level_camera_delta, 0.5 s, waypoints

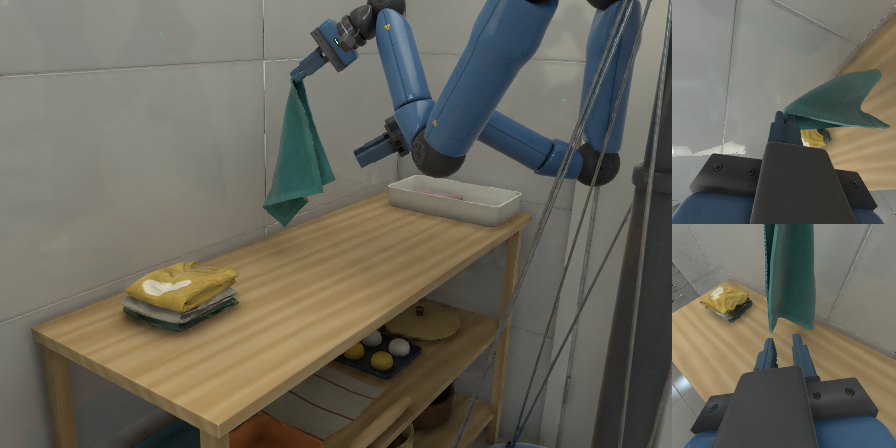R 62 284 1347, -88 48 -4, -11 -12 99, 25. L -75 113 1344, -77 62 14, 61 79 -11, 3. Base. Camera 526, 1 31 95, 100 -2 0

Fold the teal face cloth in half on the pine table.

R495505487490510503500 L505500508500496500498 B500500500
